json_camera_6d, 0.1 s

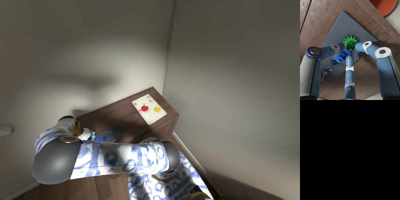R -405 283 677, 0 68 74, -63 -57 53, 25, tips 0 -21 146, 18 10 147, -18 10 146. Base. Camera 755, 0 -66 -75
{"arm": {"position": [-0.405, 0.283, 0.677], "rotation": [-0.777, 0.465, -0.425, -0.629, -0.571, 0.527], "gripper": 0.025, "thumb": [0.000, -0.021, 0.146], "index": [0.018, 0.010, 0.147], "middle": [-0.018, 0.010, 0.146]}, "base": [0.000, 0.000, 0.000]}

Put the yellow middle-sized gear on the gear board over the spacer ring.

{"arm": {"position": [-0.381, 0.258, 0.672], "rotation": [-0.778, 0.465, -0.423, -0.629, -0.570, 0.528], "gripper": 0.026, "thumb": [0.000, -0.021, 0.146], "index": [0.019, 0.011, 0.147], "middle": [-0.018, 0.011, 0.146]}, "base": [0.000, 0.000, 0.000]}
